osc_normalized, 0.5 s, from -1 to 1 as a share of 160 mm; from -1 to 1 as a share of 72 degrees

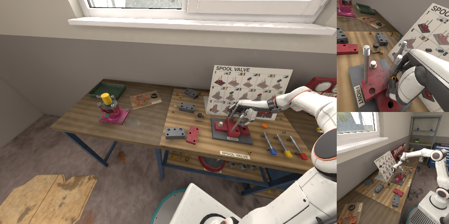R 590 122 65, -24 12 -96, 43 90 0, 1, tips 25 50 154, 27 81 156, 9 64 89, -14 61 79, -31 59 72. Base. Camera 7 203 607, 56 40 -73, 58 -82 0

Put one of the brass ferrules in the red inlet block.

[0.009, 0.000, 0.083, 0.000, 0.000, 0.000, 0.98, -0.006, -0.022, 0.012, -0.003, 0.001, 0.011, 0.000, -0.010, 0.105, 0.001, -0.027, 0.090, 0.002, -0.023, 0.072, 0.000, 0.000, 0.000]
